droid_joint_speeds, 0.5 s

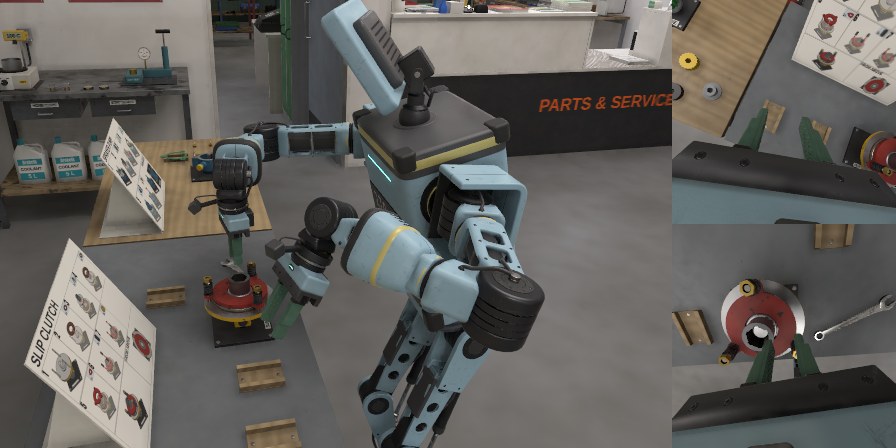R joints 101 18 -84 94 -93 96 66, 460 -41 171, 0 -1 -100, 15 -99 1, 28. L joints 109 78 -82 133 -109 86 66, 427 360 254, 51 11 -86, 20 -98 0, 45. Torso joints 488. Base. Camera 536 1187 855, -23 -87 -44, -97 24 2

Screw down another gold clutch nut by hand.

[0.03, -0.13, -0.03, -0.28, 0.00, -0.02, -2.19, 0.74, 0.00, 0.00, 0.00, 0.00, 0.00, 0.00, 0.00, 0.59, 0.000, 0.000, 0.000, 0.000]
